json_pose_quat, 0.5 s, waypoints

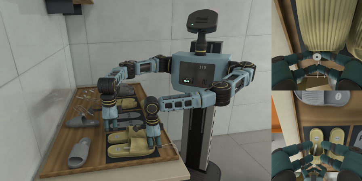R 620 -236 131, 0 0 -100, -77 -63 0, 16, tips 19 -16 109, 19 16 109, -19 16 109, -19 -16 109. L 513 -75 29, 0 5 -100, -81 -59 -3, 17, tips 19 16 109, 19 -16 109, -19 -6 107, -19 6 108. Base. Camera 1148 232 599, -79 -49 -37, -52 85 -3
{"right": {"position": [0.620, -0.236, 0.131], "rotation": [0.001, -0.904, 0.429, 0.000], "gripper": 0.016, "thumb": [0.019, -0.016, 0.109], "index": [0.019, 0.016, 0.109], "middle": [-0.019, 0.016, 0.109], "ring": [-0.019, -0.016, 0.109]}, "left": {"position": [0.513, -0.075, 0.029], "rotation": [0.023, -0.891, 0.453, 0.014], "gripper": 0.017, "thumb": [0.019, 0.016, 0.109], "index": [0.019, -0.016, 0.109], "middle": [-0.019, -0.006, 0.107], "ring": [-0.019, 0.006, 0.108]}, "base": [0.000, 0.000, 0.000]}

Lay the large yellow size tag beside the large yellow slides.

{"right": {"position": [0.602, -0.211, 0.092], "gripper": 0.021, "thumb": [0.019, -0.019, 0.109], "index": [0.019, 0.018, 0.109], "middle": [-0.019, 0.019, 0.109], "ring": [-0.019, -0.018, 0.109]}, "left": {"position": [0.485, -0.047, 0.031], "rotation": [0.020, -0.891, 0.453, 0.013], "gripper": 0.002, "thumb": [0.019, 0.013, 0.107], "index": [0.019, -0.009, 0.105], "middle": [-0.019, -0.003, 0.105], "ring": [-0.019, 0.003, 0.106]}}
